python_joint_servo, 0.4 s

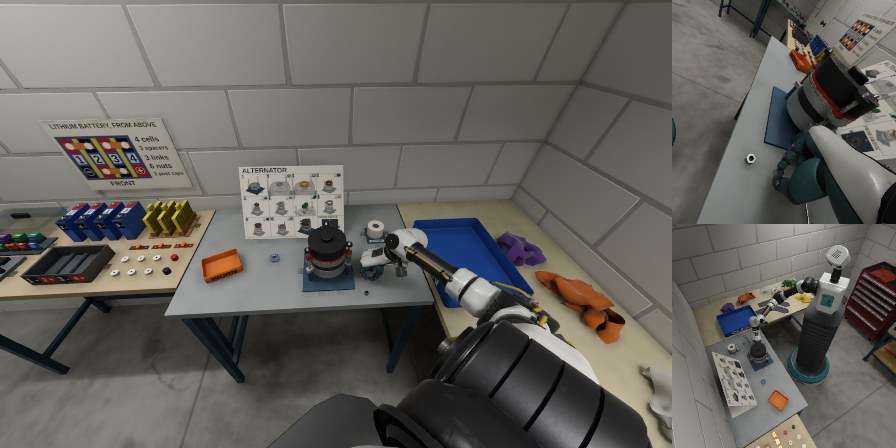R joints -4 51 87 79 -58 -50, 393 -455 31, 0 1 -100, 79 62 0, 1, tips 15 35 124, 16 58 126, 7 45 63, -10 42 56, -22 42 51. Torso joints 443. Base. Head -37 41. Camera 58 -57 733, 60 -45 -66, -60 -80 0
arm.servo_j([-0.063, 0.888, 1.518, 1.373, -1.006, -0.868])
arm.gripper.move(0.001)
arm.move_thumb(0.015, 0.035, 0.124)
arm.move_index(0.016, 0.058, 0.126)
arm.move_middle(0.007, 0.045, 0.063)
arm.move_ring(-0.010, 0.042, 0.056)
arm.move_little(-0.022, 0.042, 0.051)
torso.move(0.443)
base.move(0.000, 0.000, 0.000)
head.move(-0.647, 0.722)

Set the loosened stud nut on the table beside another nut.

arm.servo_j([-0.071, 0.851, 1.497, 1.330, -0.967, -0.856])
arm.gripper.move(0.000)
arm.move_thumb(0.018, 0.050, 0.119)
arm.move_index(0.018, 0.042, 0.120)
arm.move_ring(-0.010, 0.043, 0.055)
arm.move_little(-0.021, 0.041, 0.052)
